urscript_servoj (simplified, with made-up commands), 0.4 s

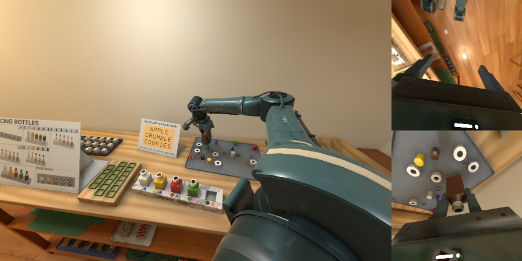R joints 105 72 -115 86 -106 87 -69, 448 -551 122, -3 -37 -93, 99 -10 1, 39. L joints 114 48 -85 126 -63 98 -99, 316 156 280, 0 0 -100, 0 100 0, 110. Torso joints 388. Base. Head -48 31. Camera 90 -67 519, 57 -63 -52, -74 -67 0
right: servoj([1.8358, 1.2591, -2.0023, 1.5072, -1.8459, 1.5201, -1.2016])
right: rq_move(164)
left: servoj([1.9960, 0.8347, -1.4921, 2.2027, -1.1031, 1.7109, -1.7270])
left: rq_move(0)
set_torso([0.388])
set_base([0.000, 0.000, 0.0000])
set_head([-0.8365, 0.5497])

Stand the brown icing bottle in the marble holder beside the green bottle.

right: servoj([1.8553, 1.3705, -1.9635, 1.8328, -1.7983, 1.7412, -0.7063])
right: rq_move(253)
left: servoj([1.9963, 0.8353, -1.4920, 2.2039, -1.1035, 1.7105, -1.7265])
set_base([0.000, 0.000, -0.0003])
